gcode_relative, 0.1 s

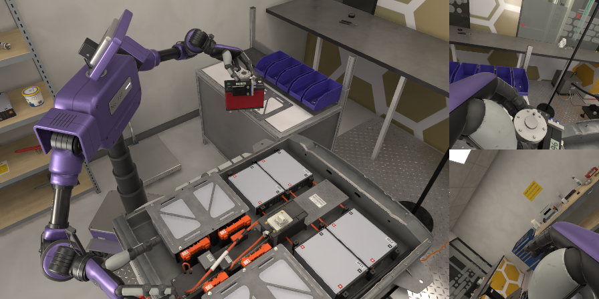R 643 -834 456, 85 53 -5, 53 -85 7, 168, tips 26 -19 216, 37 182 218, 7 183 219, -22 184 213, -49 181 180. L 714 408 415, 53 -50 -69, -63 -77 7, 57, tips 20 -43 217, 41 -127 219, 11 -124 219, -18 -74 98, -39 -73 89. Camera 979 -1303 1451, -17 71 -68, 98 19 -4

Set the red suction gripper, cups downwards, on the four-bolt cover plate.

T2 G91 G1 X-3.5 Y-22.9 Z2.1 A0.0 B0.2 C-1.8 S42.3
